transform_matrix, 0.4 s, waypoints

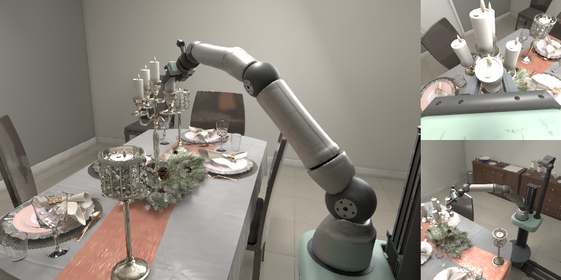R 706 -458 518, 69 -48 -54, -57 -82 0, 40. Base. Camera 209 733 680, 24 -92 -31, -97 -26 2
matrix: 0.449 -0.567 0.690 0.706 -0.308 -0.823 -0.476 -0.458 0.839 0.001 -0.545 0.518; gripper: 0.040
base: 0.000 0.000 0.000

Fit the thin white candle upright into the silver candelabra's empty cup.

matrix: 0.515 -0.568 0.642 0.710 -0.356 -0.823 -0.442 -0.461 0.780 -0.001 -0.626 0.509; gripper: 0.030
